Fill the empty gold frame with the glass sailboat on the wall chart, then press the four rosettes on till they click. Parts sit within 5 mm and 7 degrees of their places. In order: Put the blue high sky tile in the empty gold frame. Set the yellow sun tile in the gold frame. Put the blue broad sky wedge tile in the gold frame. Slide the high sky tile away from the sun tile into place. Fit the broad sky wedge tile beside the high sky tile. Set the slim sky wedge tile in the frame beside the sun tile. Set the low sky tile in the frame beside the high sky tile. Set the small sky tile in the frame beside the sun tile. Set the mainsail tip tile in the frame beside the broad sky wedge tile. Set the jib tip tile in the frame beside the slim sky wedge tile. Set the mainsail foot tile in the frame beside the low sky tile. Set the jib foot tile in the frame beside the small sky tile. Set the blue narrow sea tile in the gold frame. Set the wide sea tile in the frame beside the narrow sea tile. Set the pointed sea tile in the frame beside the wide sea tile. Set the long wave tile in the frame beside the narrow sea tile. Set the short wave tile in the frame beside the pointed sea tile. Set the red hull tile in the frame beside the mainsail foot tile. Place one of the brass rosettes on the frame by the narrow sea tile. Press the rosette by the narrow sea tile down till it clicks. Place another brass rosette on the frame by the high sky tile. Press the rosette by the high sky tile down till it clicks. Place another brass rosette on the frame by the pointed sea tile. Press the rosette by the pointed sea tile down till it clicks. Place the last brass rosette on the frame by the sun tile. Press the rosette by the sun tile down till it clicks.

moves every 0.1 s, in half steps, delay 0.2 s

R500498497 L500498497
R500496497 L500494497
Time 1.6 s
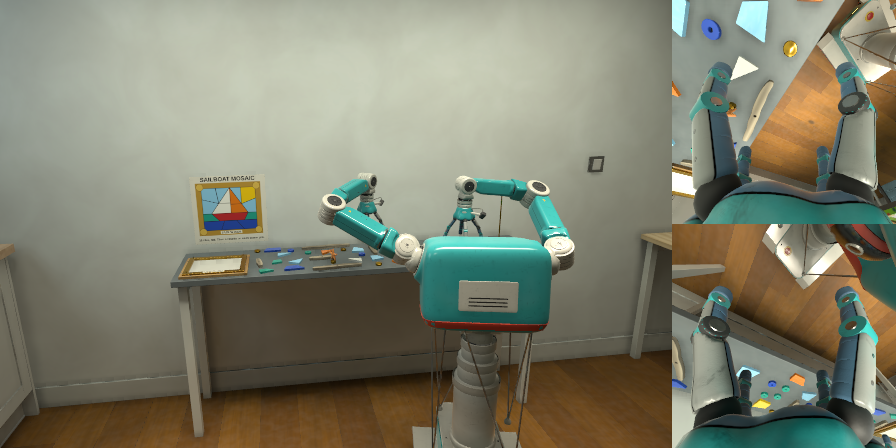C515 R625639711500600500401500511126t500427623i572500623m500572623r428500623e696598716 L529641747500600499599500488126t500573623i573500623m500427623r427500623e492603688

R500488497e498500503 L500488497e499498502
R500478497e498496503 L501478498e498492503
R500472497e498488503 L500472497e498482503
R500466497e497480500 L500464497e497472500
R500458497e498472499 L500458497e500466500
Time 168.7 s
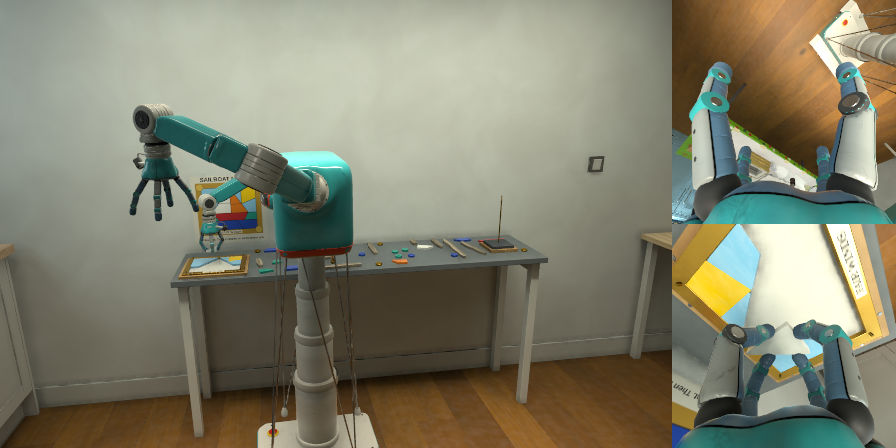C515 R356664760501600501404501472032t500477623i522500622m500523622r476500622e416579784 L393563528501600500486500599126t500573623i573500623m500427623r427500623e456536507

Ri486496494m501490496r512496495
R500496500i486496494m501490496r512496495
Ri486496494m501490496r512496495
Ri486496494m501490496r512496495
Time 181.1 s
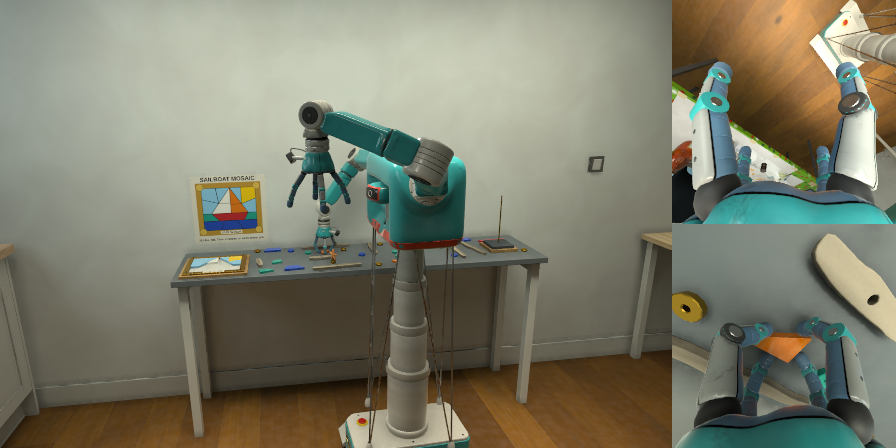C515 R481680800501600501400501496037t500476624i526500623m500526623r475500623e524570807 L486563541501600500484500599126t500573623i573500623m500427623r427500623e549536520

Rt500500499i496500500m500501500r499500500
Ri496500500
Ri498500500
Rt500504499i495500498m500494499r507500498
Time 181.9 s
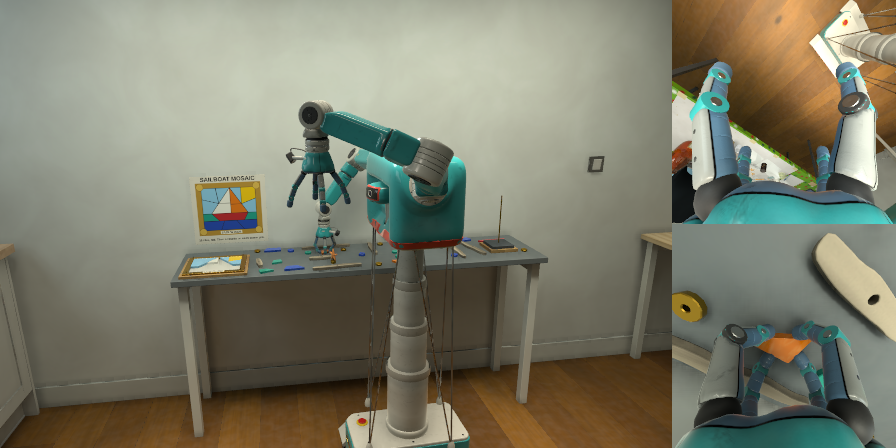C515 R481680800501600501400501496033t500478623i520500622m500525622r476500623e524570807 L486563541501600500484500599126t500573623i573500623m500427623r427500623e549536520

R500492500t500508497i489500496
R498480499r516500494
R497464498500498500500
R483450486500482500500
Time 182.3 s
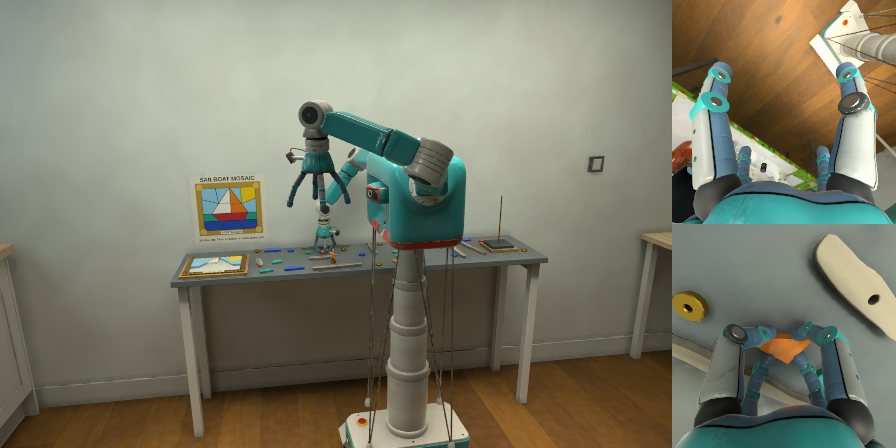C515 R481680800501600501400501496032t500479622i519500622m500524622r476500623e525569807 L486563541501600500484500599126t500573623i573500623m500427623r427500623e549536520

R462438468500458500500
R438446449498432499500
R419470435498410499500
R409490425498398499500
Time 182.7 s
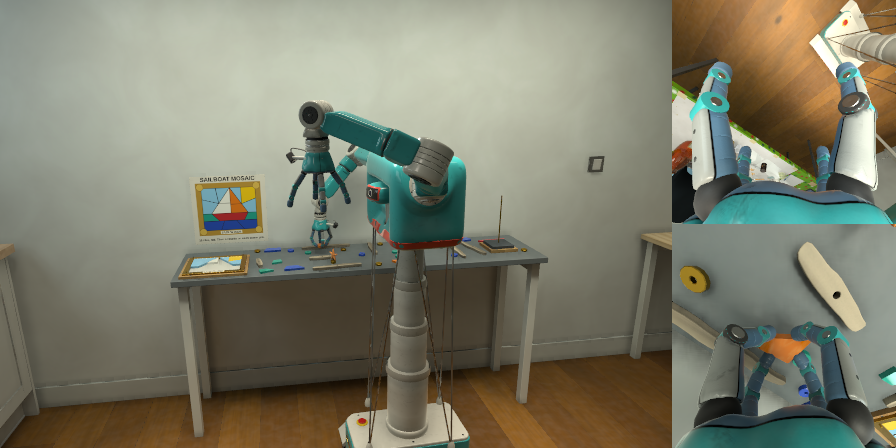C515 R475669796500600501403501475032t500479622i519500622m500524622r476500623e524563807 L486563541501600500484500599126t500573623i573500623m500427623r427500623e549536520

R405496422498394499500
R407494421498394499500
R409494425500398500500e425542456
R425494436500414500500e433532457
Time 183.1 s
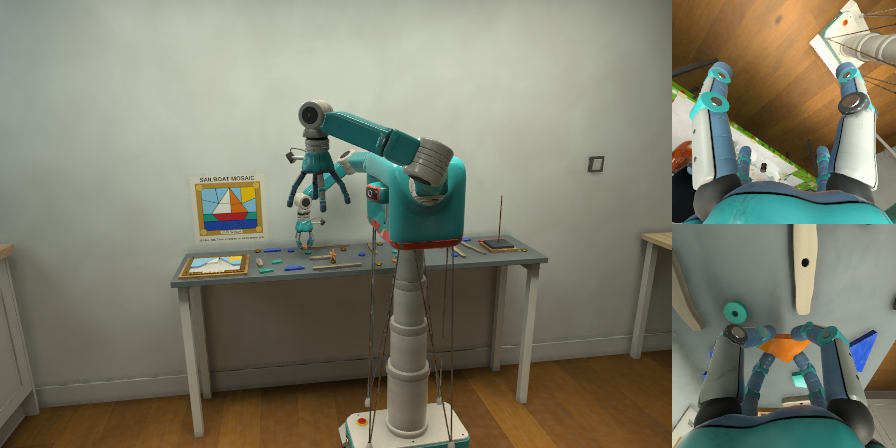C515 R456667780501600501446501416032t500479622i519500622m500524622r476500623e514573803 L486563541501600500484500599126t500573623i573500623m500427623r427500623e550536520

R450494457500440500500
R473496476500466500500
hold
R498498499
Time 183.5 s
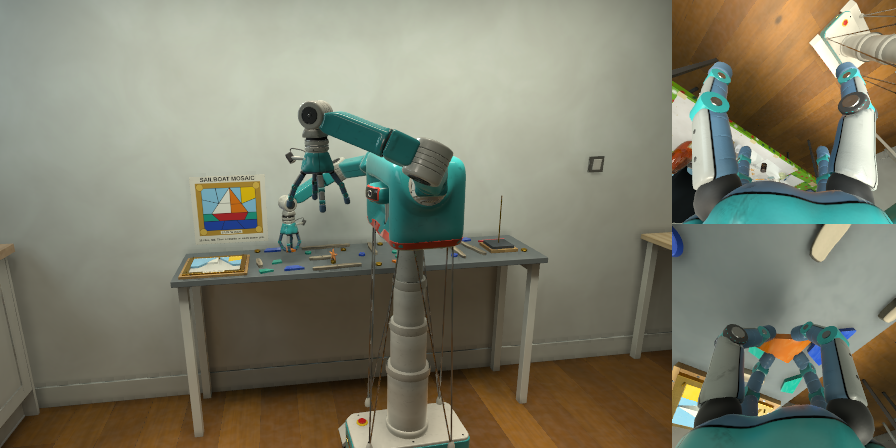C515 R441666767501600501501501400032t500479622i519500622m500524622r476500623e500581794 L486563541501600500484500599126t500573623i573500623m500427623r427500623e550536520

R502498501499500502500
hold
hold
B502500500
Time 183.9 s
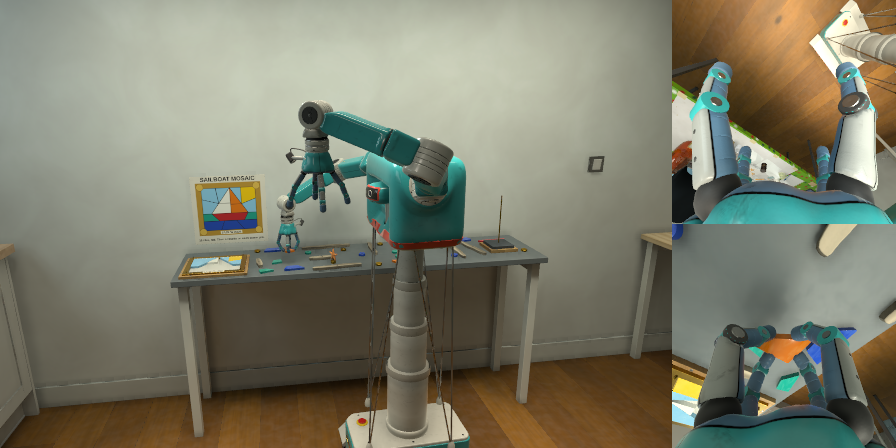C515 R440666767501600501502501400032t500479622i519500622m500524622r476500623e500581794 L486563541501600500484500599126t500573623i573500623m500427623r427500623e549536520

B510500499
B520500498
R494500498 B531500497
B541500495
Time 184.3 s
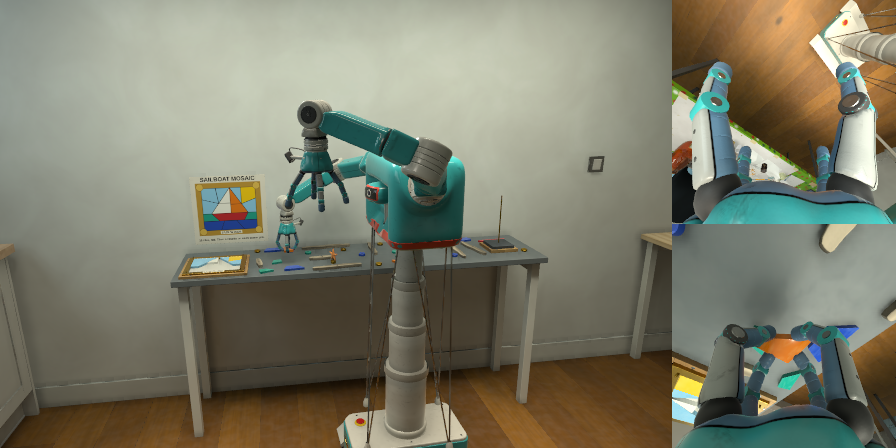C515 R437665767500600501502501400032t500479622i519500622m500524622r476500623e496581793 L482563540501600500484500599126t500573623i573500623m500427623r427500623e545536520

B549500493
B557499493
B562499493
Ri490501496m499486494r516501493 B566499495
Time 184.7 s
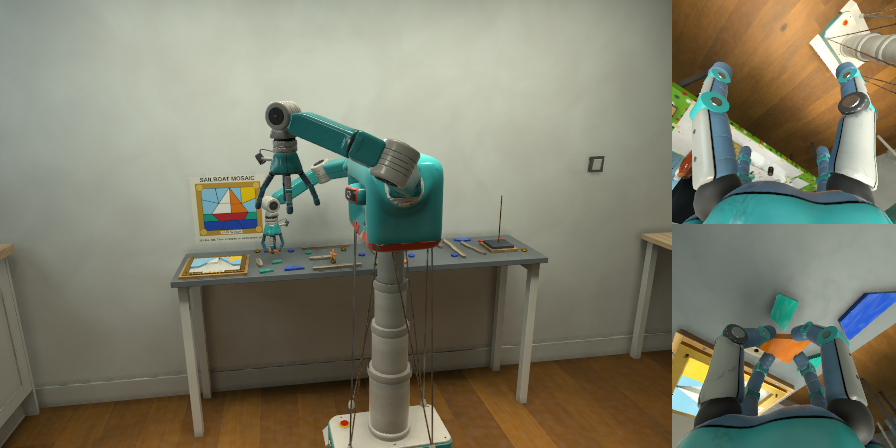C515 R420666765500600501501501400032t500479622i519500622m500524622r476500623e483581791 L463563538501600500485500599126t500573623i573500623m500427623r427500623e530536517

Ri490501496m499486494r516501493 B567499496
Ri490501496m499486494r516501493 B568498496
Ri490501496m499486495r516501493 B565498496
Ri490501496m499486495r516501493 B560498499
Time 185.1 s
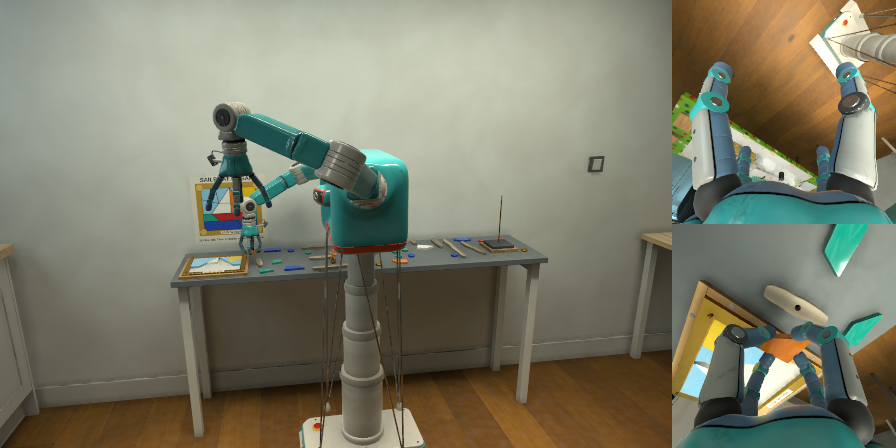C515 R391666763501600501498501400032t500479622i519500622m500524622r476500623e452581788 L428563535501600500487500599126t500573623i573500623m500427623r427500623e491536513

Ri490501496m498486495r516501493 B556498501
Ri490501496m498486494r516501493 B547498502
Ri490501496m498486494r516501493 B538498503
Ri490501496m498486494r516501493 B528498504
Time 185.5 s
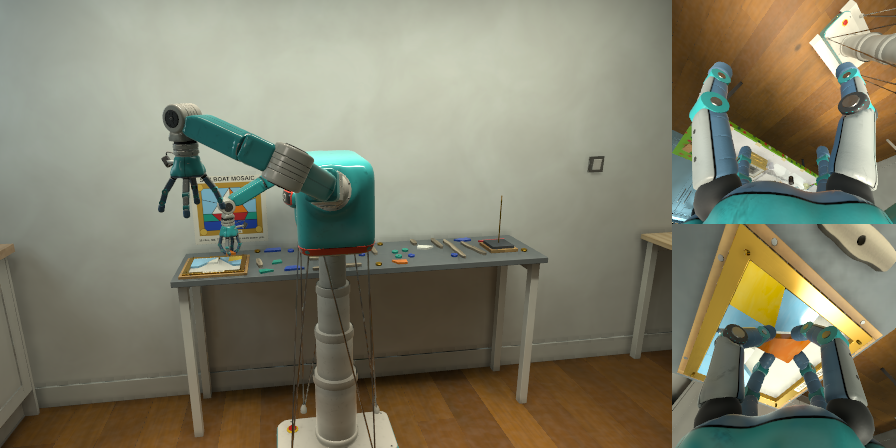C515 R370666762501600501496501400032t500479622i519500622m500524622r476500623e431581786 L402564534501600500489500599126t500573623i573500623m500427623r427500623e466536510

Ri490501496m498486494r516501493 B518498506
Ri490501496m498486494r516501493
Ri490501496m498486494r516501493
Ri490501496m498486494r516501493
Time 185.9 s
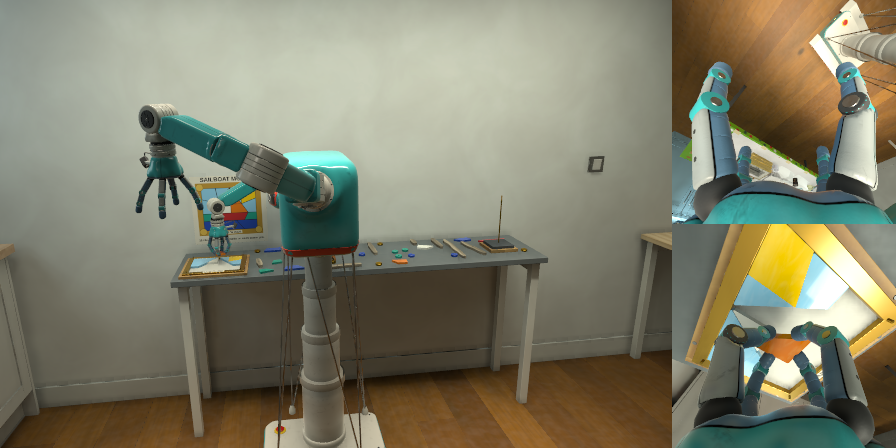C515 R361666761501600501497501400032t500479622i520500622m500524622r476500623e423581785 L394564533501600500489500599126t500573623i573500623m500427623r427500623e458536509

Ri490501496m498486494r516501493
Ri490501496m498486494r516501493
Ri490501496m498486494r516501493
Ri490501496m498486494r516501493
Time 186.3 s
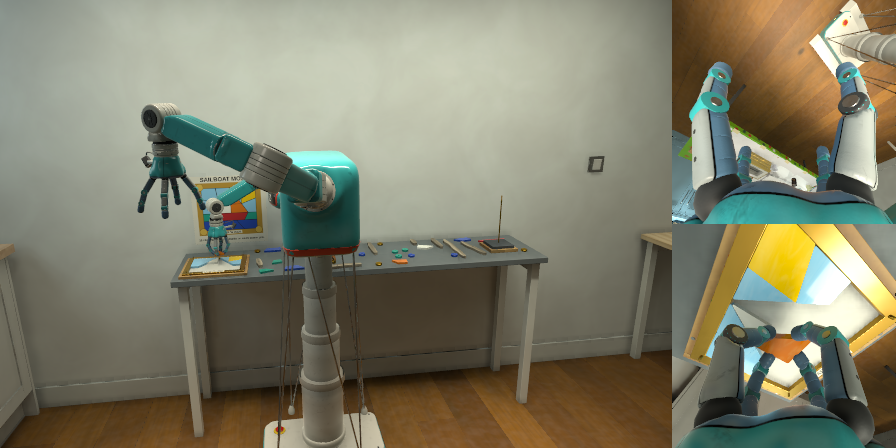C515 R361666761501600501497501400032t500479622i520500622m500524622r476500623e422581784 L395563533501600500489500599126t500573623i573500623m500427623r427500623e458536509

Ri490501496m498486494r516501493
Ri490501496m498486494r516501493
Ri490501496m498486494r516501493
Ri490501496m498486494r516501493 B500500500
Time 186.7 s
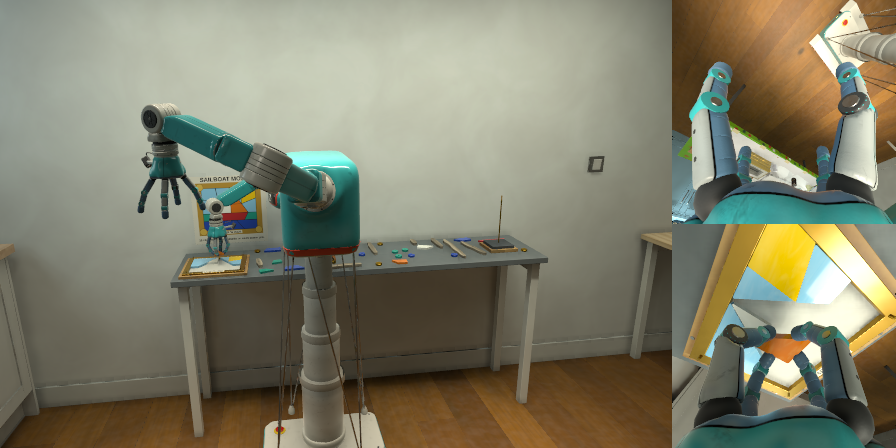C515 R362666761500600501497501400032t500479622i520500622m500524622r476500623e422581784 L396563533501600500489500599126t500573623i573500623m500427623r427500623e458536509

Ri490501496m498486494r516501493
Ri490501496m498486494r516501493
Ri490501496m498486494r516501493
Ri490501496m498486494r516501493
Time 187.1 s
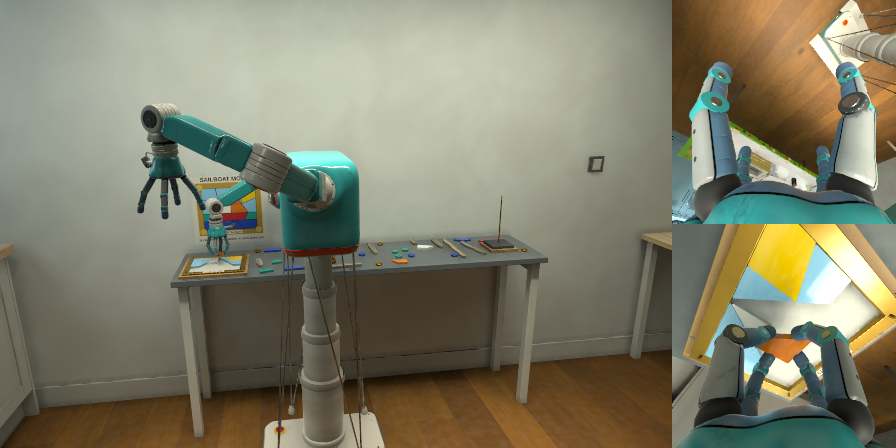C515 R361666761500600501497501400032t500479622i520500622m500524622r476500623e422581784 L396563533501600500488500599126t500573623i573500623m500427623r427500623e458536509

Ri490501496m498486494r516501493
Ri490501496m498486494r516501493
R504500498i490501496m498486494r516501493
R515510493500498500500i490501496m498486494r516501493
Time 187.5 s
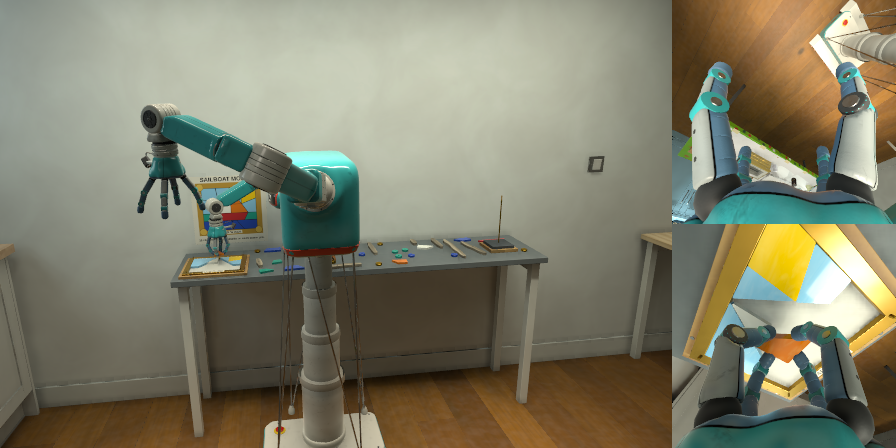C515 R361666761501600501497501400032t500479622i520500622m500524622r476500623e422581784 L396563533501600500488500599126t500573623i573500623m500427623r427500623e458536509

R521524491500496500500i490501496m498486494r516501493
R515540496i490501496m498485494r516501493
R507550500i490501496m498485494r516501493
R502542501i490501496m498485494r516501493
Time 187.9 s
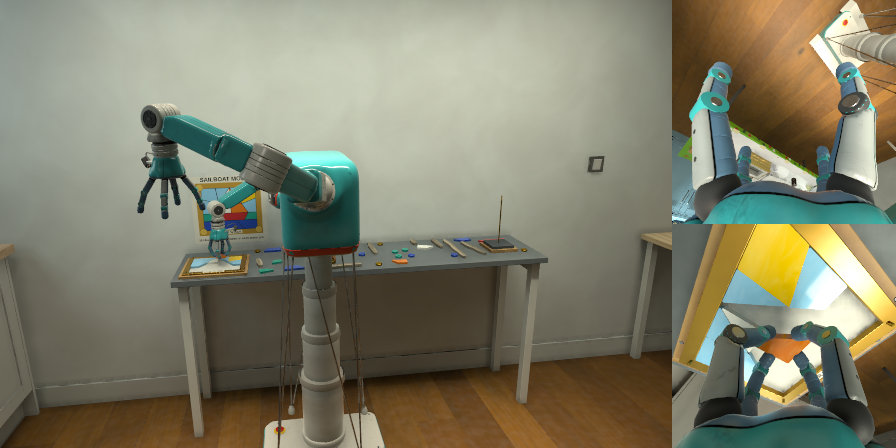C515 R364670760500600501499501400032t500479622i520500622m500524622r476500623e423582785 L396563533501600500488500599126t500573623i573500623m500427623r427500623e458536509

R502526501i490501496m498485494r516501493
R503510500i491501496m498485494r516501493
Ri491501496m498485494r516501493
Ri491501496m498485494r516501493
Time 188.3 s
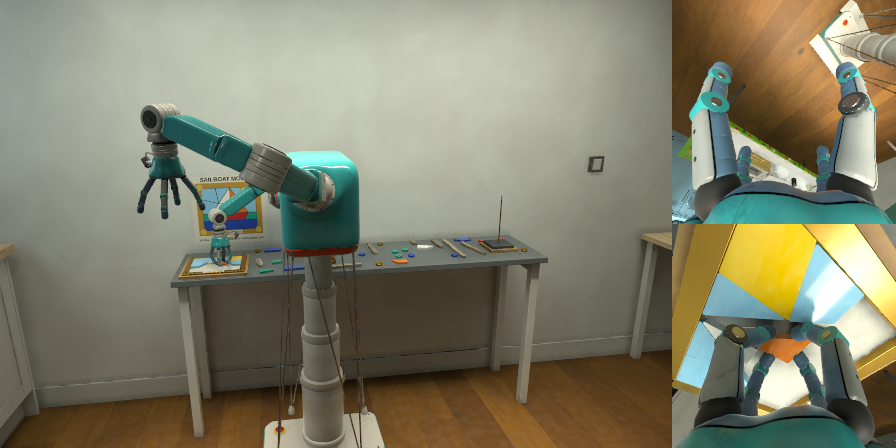C515 R364678760501600501499501400032t500479622i520500622m500524622r476500623e422588783 L396563533501600500488500599126t500573623i573500623m500427623r427500623e458536509

Ri490501496m498485494r516501493
Ri490501496m498485494r516501493
Ri491501496m498485494r516501493
Ri491501496m498485494r516501493
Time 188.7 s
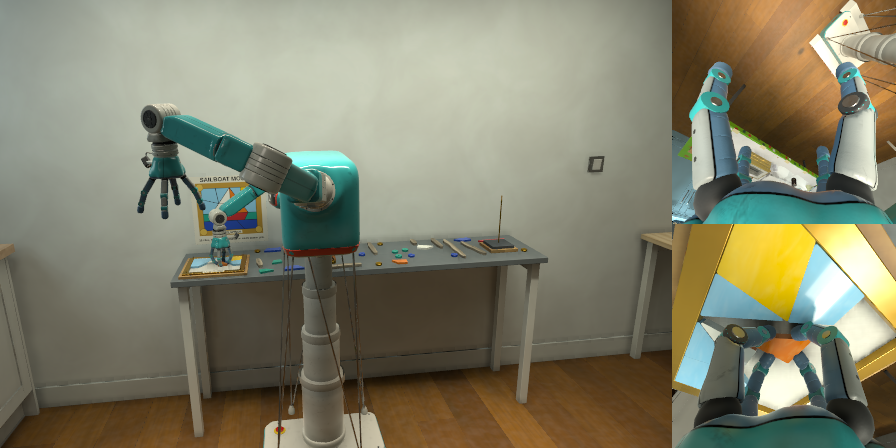C515 R364678760500600501499501400032t500479622i520500622m500524622r476500623e422588782 L396563533501600500488500599126t500573623i573500623m500427623r427500623e458536509

Ri491501497m498485494r516501493
Rt500505498i494501498m499490496r511501496
Rt500501499i498500499m500498499r503500499
Rt500499500i501500500m500501500r499500500
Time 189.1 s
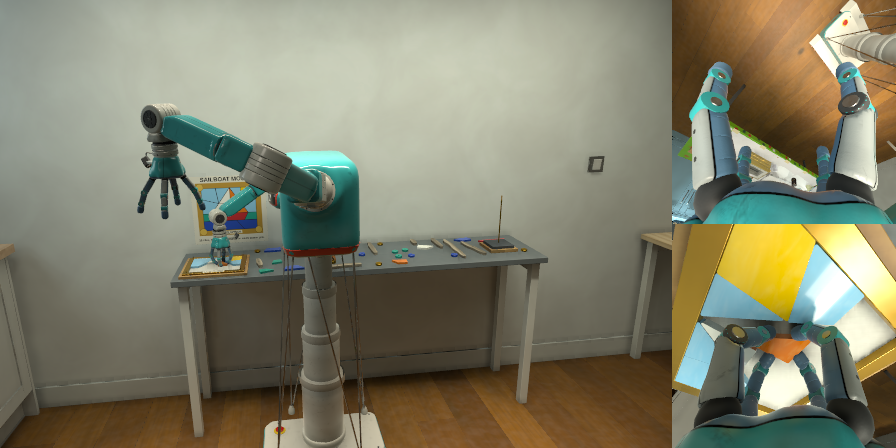C515 R364678760501600501499501400032t500479622i520500622m500524622r476500623e422588782 L396563533501600500488500599126t500573623i573500623m500427623r427500623e458536509

Rt500498500i502500500m500502500r498500500
R500498500t500497500i503500500m500503500r497500500
Rm500502500
hold
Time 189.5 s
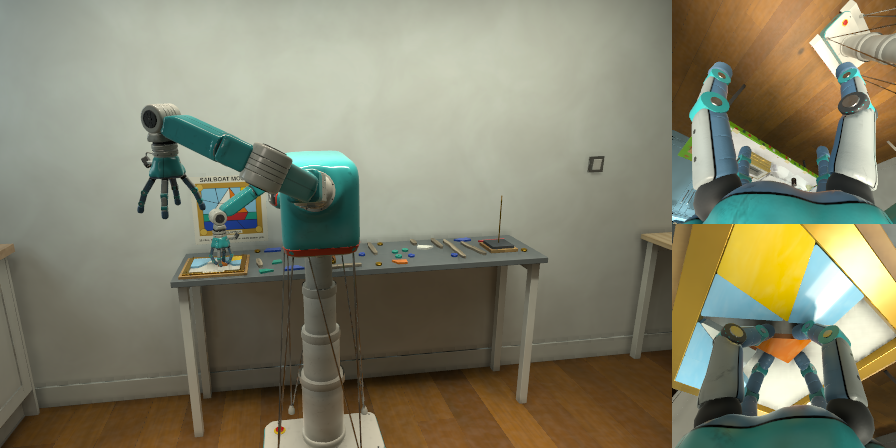C515 R364678760500600501499501400037t500476623i522500623m500527623r474500623e422588782 L396563533501600500488500599126t500573623i573500623m500427623r427500623e458536509

Rm500498500r498500500
R500496500502500501500
R501496498507500500500
R502492497518500498500t500499500i502500500r501500500
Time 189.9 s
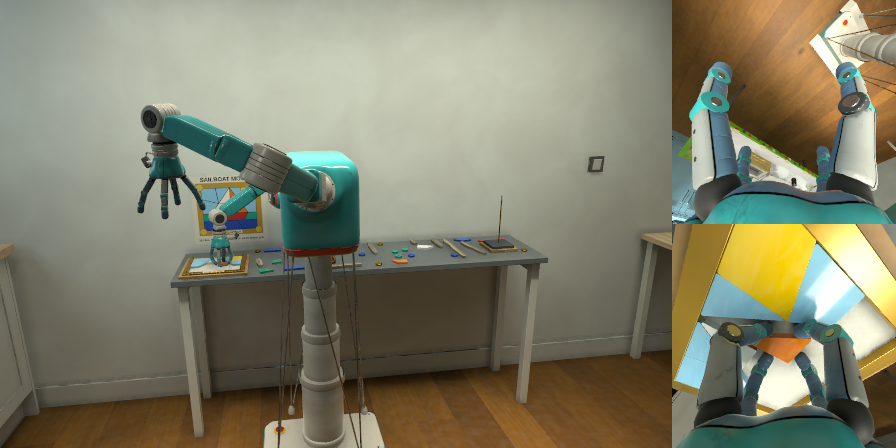C515 R364678760500600501499501400039t500475622i524500623m500527623r472500623e422588782 L396563533501600500488500599126t500573623i573500623m500427623r427500623e458536509

R501488491540500499500r501500500
R499484492554500500500i503500500m500501500
R498484496550500502500t500499500
R498488506536502501500
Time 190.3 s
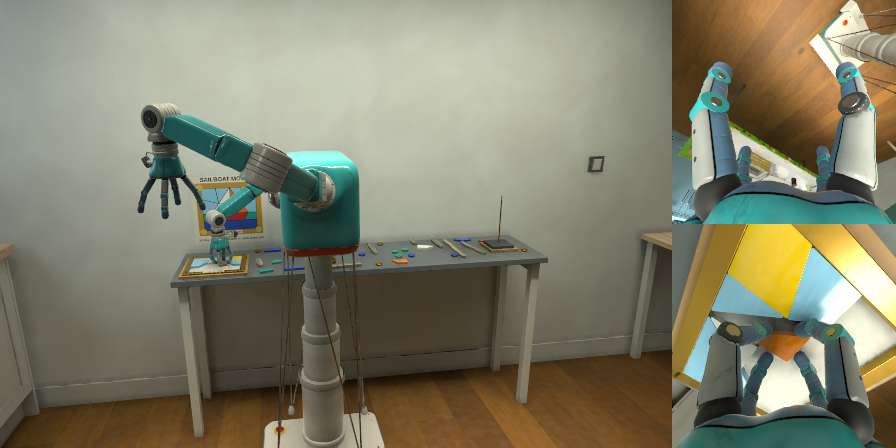C515 R364676759501596527499527404039t500474622i525500623m500526623r473500623e417589778 L396563533501600500488500599126t500573623i573500623m500427623r427500623e458536509

R499494519518504503500
R496496526
R497498528500504503500
R497498525499506502500
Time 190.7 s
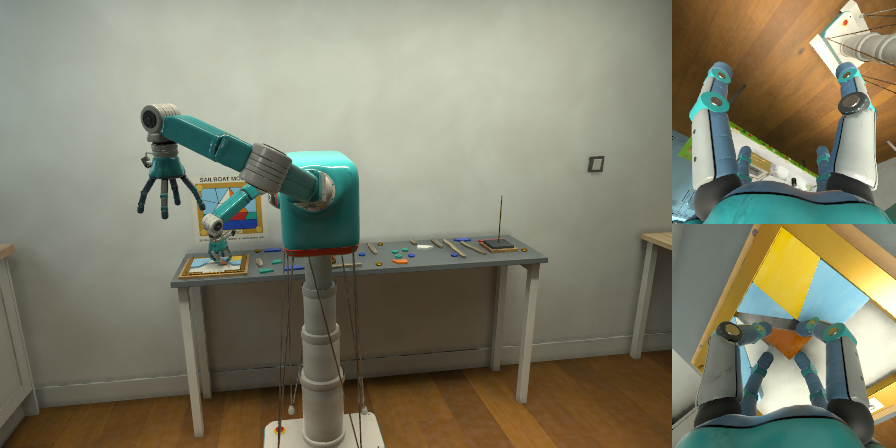C515 R364675762500591542496542409041t500473623i527500623m500527623r473500623e414589776 L396563533501600500488500599126t500573623i573500623m500427623r427500623e458536509

R499498519
R499498512500502500500
hold
hold
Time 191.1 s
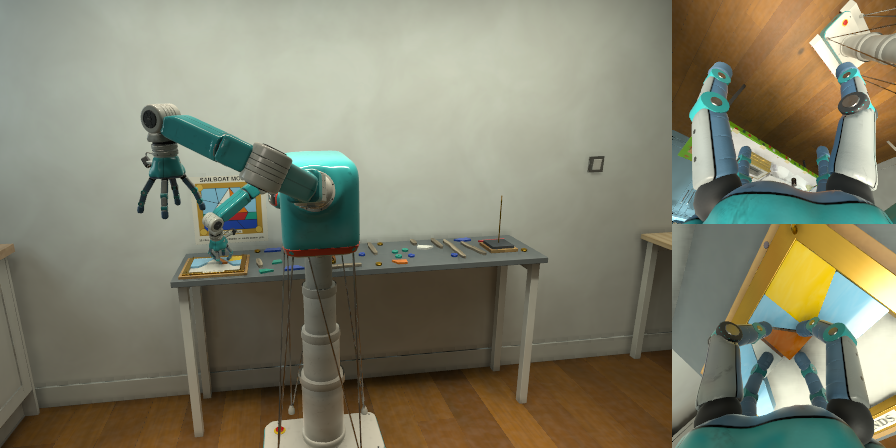C515 R363675767501591542493542409041t500473623i527500623m500527623r473500623e415589777 L396563533501600500488500599126t500573623i573500623m500427623r427500623e458536509

hold
Ri501500500
Rt500499501
hold
Rm500501500
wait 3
R502496501
R500496503499502502500
hold
hold
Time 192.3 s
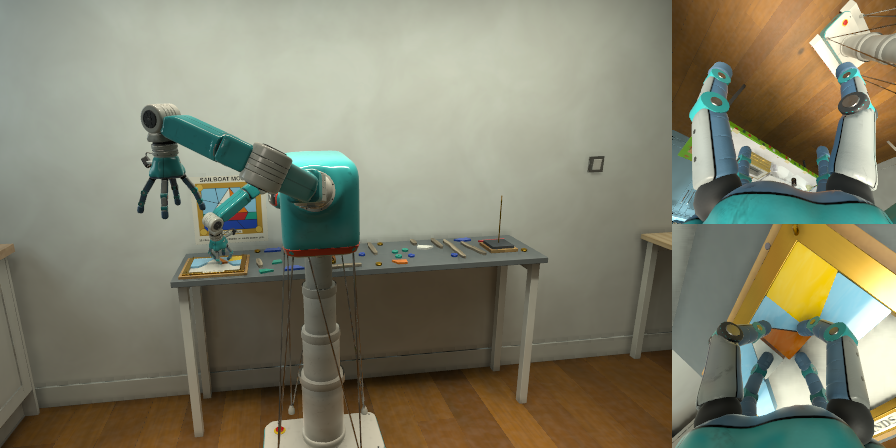C515 R363675767501591542493542409042t500472623i528500623m500528623r473500623e415589777 L396563533501600500488500599126t500573623i573500623m500427623r427500623e458536509

hold
hold
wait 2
R500498500
R499498502
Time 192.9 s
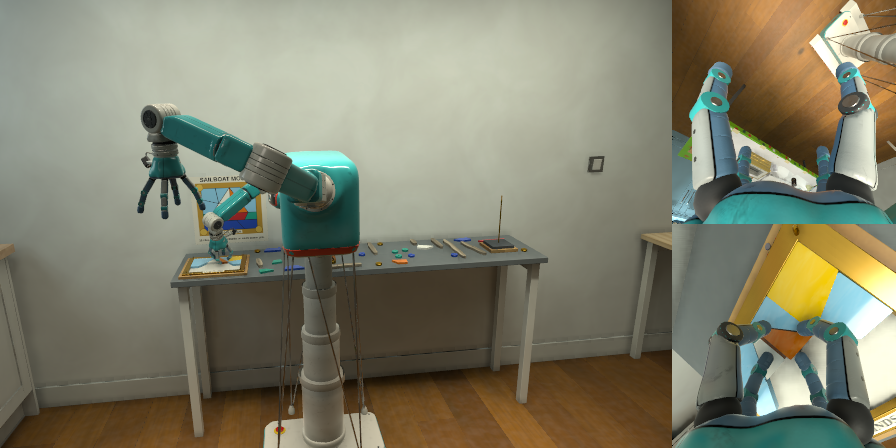C515 R363675767501591541492541409042t500472623i528500623m500528623r473500623e416589777 L396563533501600500488500599126t500573623i573500623m500427623r427500623e458536509

R499498502500498500500
hold
hold
hold
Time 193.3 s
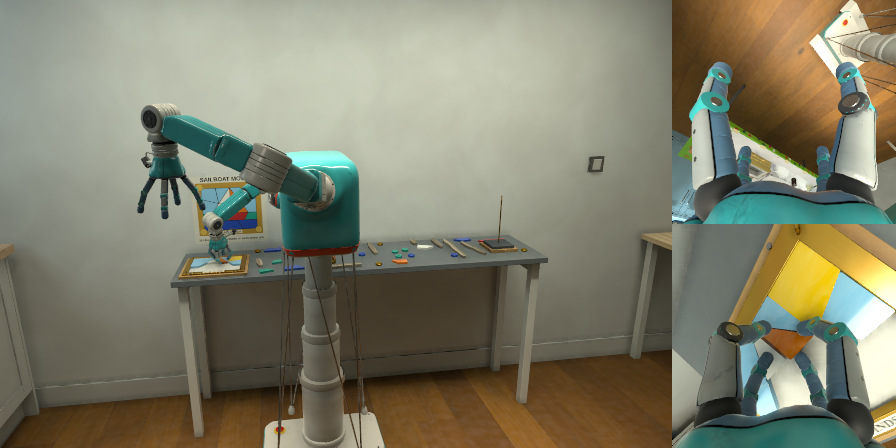C515 R362675767501591541493541409043t500472623i528500623m500528623r473500623e415589777 L396563533501600500488500599126t500573623i573500623m500427623r427500623e458536509

hold
hold
hold
R501470498r499500501
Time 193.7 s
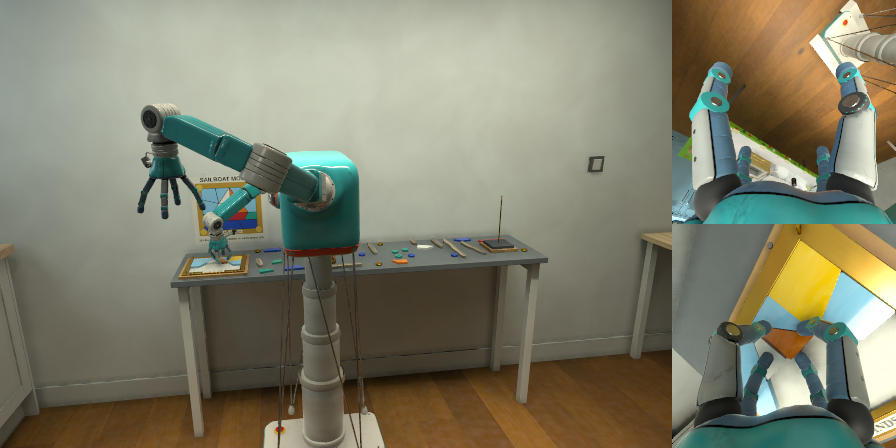C515 R362675767501591541493541409043t500472623i528500623m500528623r473500623e415589777 L396563533501600500488500599126t500573623i573500623m500427623r427500623e458536509

R502442494
R499424494r499500500
R502426497501500498500
R501452498
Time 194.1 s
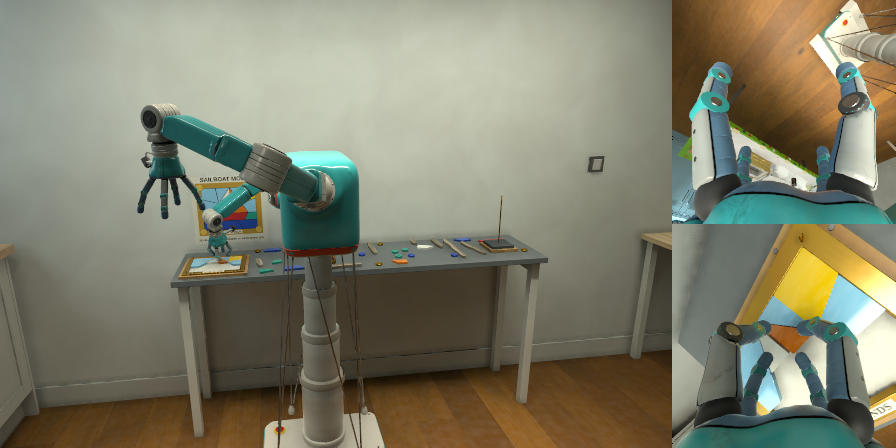C515 R362669767501591541493541409043t500472623i528500623m500528623r472500623e416586779 L396563533501600500488500599126t500573623i573500623m500427623r427500623e458536509

R501482498
R502496501
hold
hold
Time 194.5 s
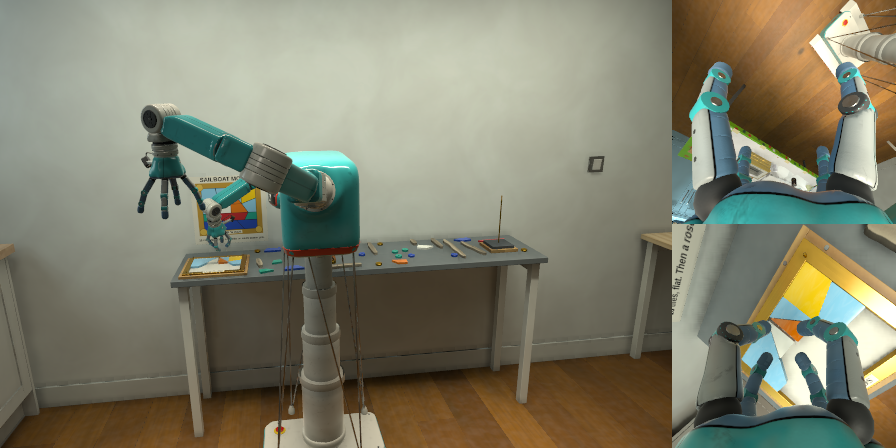C515 R362659766501591542493542409043t500472623i528500623m500528623r472500623e417580781 L396563533501600500488500599126t500573623i573500623m500427623r427500623e458536509

hold
Rt500497500i504500502m500502501r497500501
Rt500487503i517500504m500513504r484500503
Rt500473504i539500501m500529504r462500501
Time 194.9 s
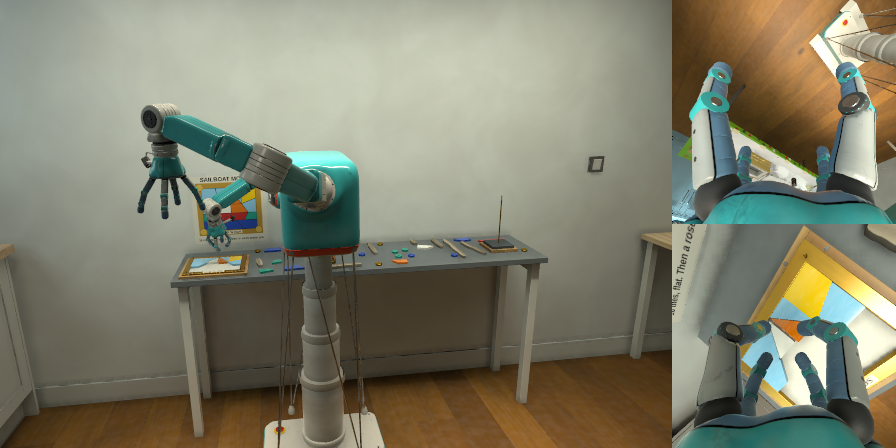C515 R363659766501591542493542409043t500472623i528500623m500528623r472500623e417580781 L396563533501600500488500599126t500573623i573500623m500427623r427500623e458536509

Rt500466501i557500489m500538500r443500489
Rt500470497m500533496r448500483
Rt500481496i528500488m500520496
Rt500489497i513500492
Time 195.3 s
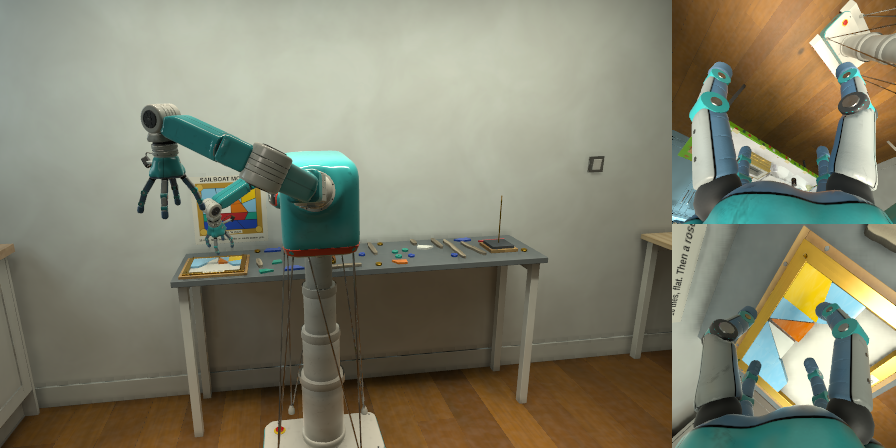C515 R363659766501591542493542409104t500442627i572500623m500559627r428500623e417580781 L396563533501600500488500599126t500573623i573500623m500427623r427500623e458536509

Ri509500493r494500495
Rt500498499i507500494
R508498503497500500500t500511500m500492500
R522500511493502503500t500513500m500488500
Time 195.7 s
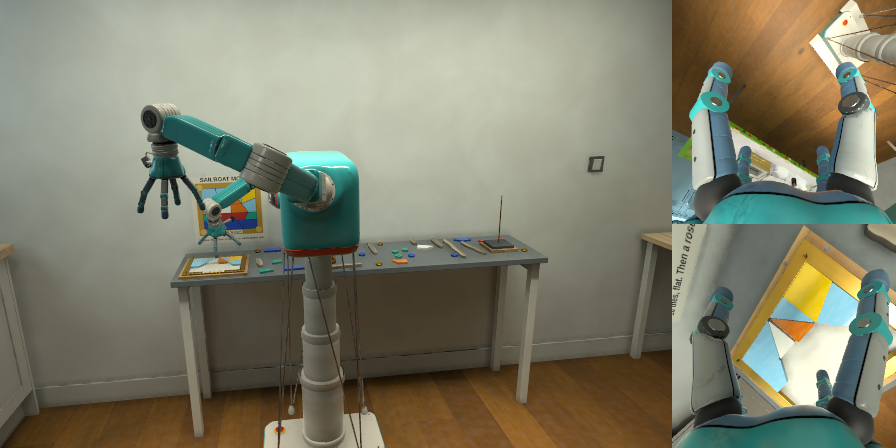C515 R363659766501591542493542409126t500427623i593500611m500573623r405500609e417580781 L396563533501600500488500599126t500573623i573500623m500427623r427500623e458536509

R543504526488508503500t500512500
R570510540478512504500t500508499m500490499e565460547
R590512550470514503500t500506500m500490500
R602514556468516504500t500505500m500489500
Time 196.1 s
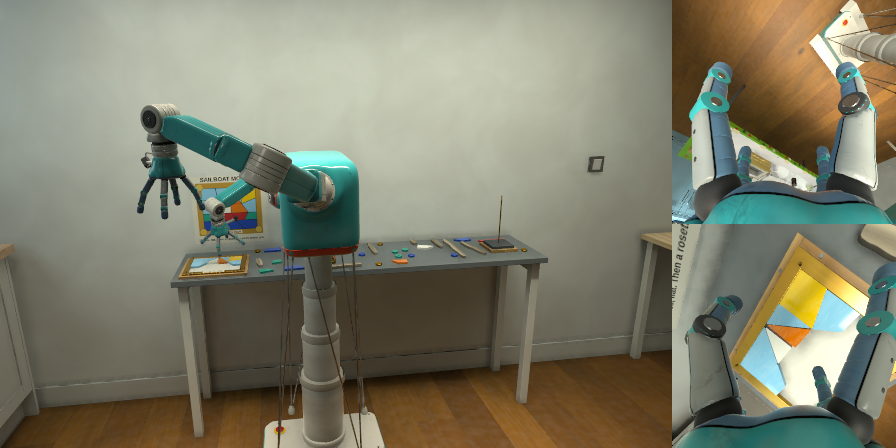C515 R367660769501593538491537408109t500439623i596500608m500562624r404500608e421578784 L396563532501600500488500599126t500573623i573500623m500427623r427500623e458536509

R602514556468516504500t500505500m500489500
R595512553469514502500t500506500m500489500
R578508546472512502500t500507500m500489500
R553506533482510502500t500508500m500488500
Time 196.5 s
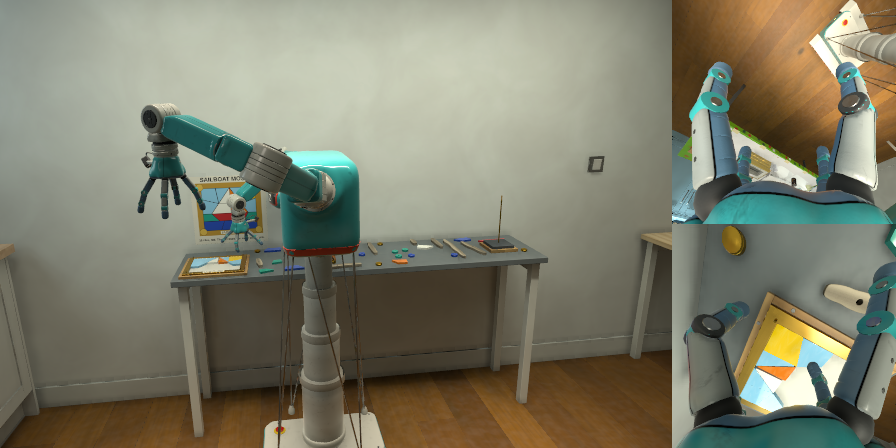C515 R390664781501599513478513403088t500447623i596500608m500548623r404500608e442563795 L396563533501600500488500599126t500573623i573500623m500427623r427500623e458536509

R529502518490506500500t500508500m500488500
R513500507t500507500m500495500
Rt500510500m500494500
Rt500512500
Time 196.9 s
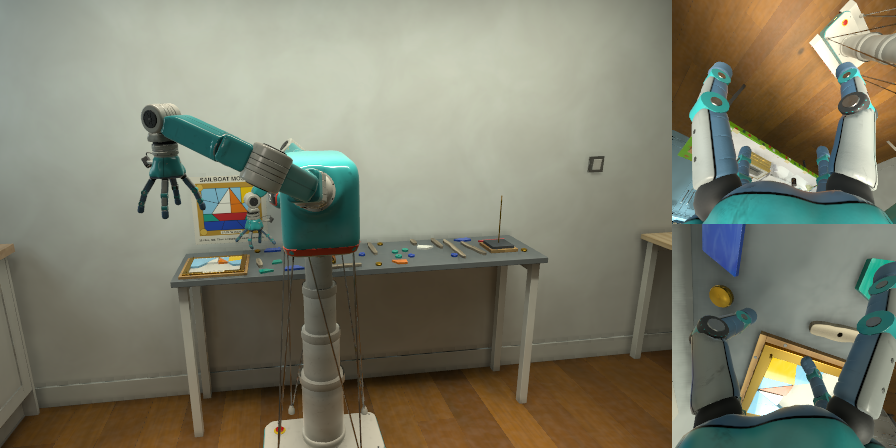C515 R399665787500600501472501404066t500456623i596500608m500535624r404500608e447558796 L396563533501600500488500599126t500573623i573500623m500427623r427500623e458536509

Rt500503499i499500501m500493498r501500501
Rt500503500i500500501m500498500r500500501
Rt500503499m500496499 B498500500
Rt500508499i497500502m500492498r503500502 B494500500
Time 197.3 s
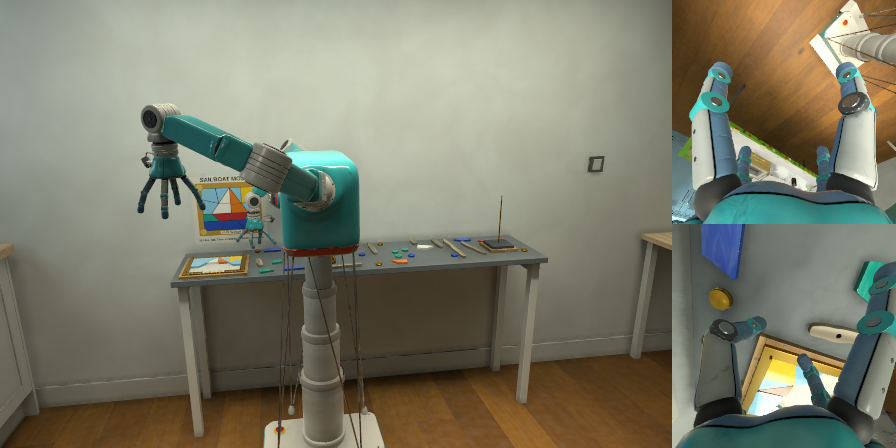C515 R400665787500600501472501404051t500466623i596500608m500530623r404500609e447558796 L396563533501600500488500599126t500573623i573500623m500427623r427500623e458536509

Rt500501500i499500500m500501500r501500500 B488500500
Rt500500501i502500498r498500498 B482500500
Ri502500498r498500498 B477500500
B471500501
